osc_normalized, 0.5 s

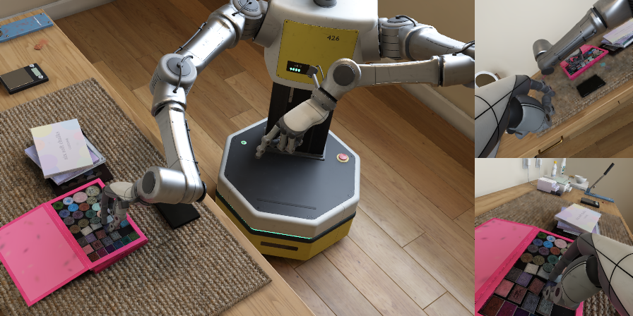R 787 -451 38, 27 -25 -93, -71 -71 -2, 4, tips 16 36 135, 17 65 135, 6 47 81, -11 43 72. L 595 -61 184, 12 -12 -99, -71 68 -17, 0, tips 27 -85 102, 31 -119 131, 6 -44 71, -10 -41 63. Camera 1711 -99 1319, -68 -4 -73, -14 99 8

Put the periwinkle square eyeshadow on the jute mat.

[0.001, 0.005, -0.012, 0.000, 0.000, 0.000, 0.94, 0.000, 0.000, 0.000, 0.000, 0.000, 0.000, 0.000, 0.000, 0.000, 0.000, 0.000, 0.000, 0.000, 0.000, 0.000, 0.000, 0.000, 0.000, 1.00, 0.000, 0.000, 0.000, 0.000, 0.000, 0.000, 0.000, 0.000, 0.000, 0.000, 0.000, 0.000]
